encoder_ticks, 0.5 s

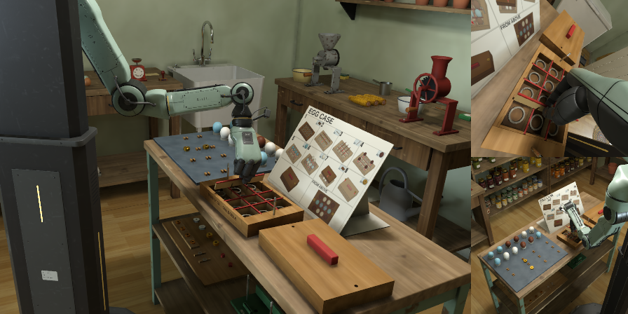R joints 82 20 79 -23 -97 69, 95 -532 82, 20 20 -96, -89 -38 -26, 0, tips 19 48 148, 22 65 150, 8 54 76, -14 52 68. Torso joints 834. Base. Camera -1223 -587 674, 93 6 -37, 8 -100 4
2984,2275,2951,1792,940,2829,0,19,48,148,22,65,150,8,54,76,-14,52,68,834,0,0,2048

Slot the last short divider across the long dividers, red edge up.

2981,2273,2936,1788,954,2845,0,22,59,144,24,53,145,8,53,76,-14,51,68,834,0,0,2048
